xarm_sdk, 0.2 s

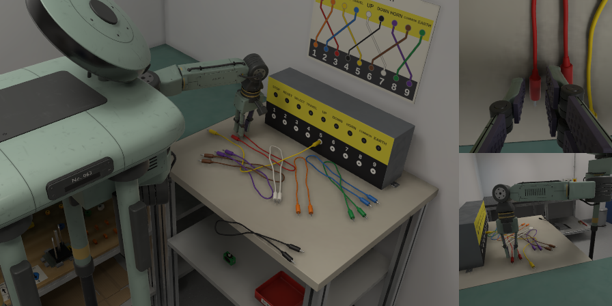R 785 222 33, 1 17 -99, -99 12 1, 21. Base. Camera -312 -833 997, 57 58 -58, 73 -68 3
arm.set_servo_cartesian([784.8, 222.1, 33.3, 179.6, 9.6, -96.9])
arm.set_gripper_position(149)
base.move(0.0, 0.0, 0.0)

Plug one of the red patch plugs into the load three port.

arm.set_servo_cartesian([784.8, 222.1, 22.4, 179.8, 9.5, -96.7])
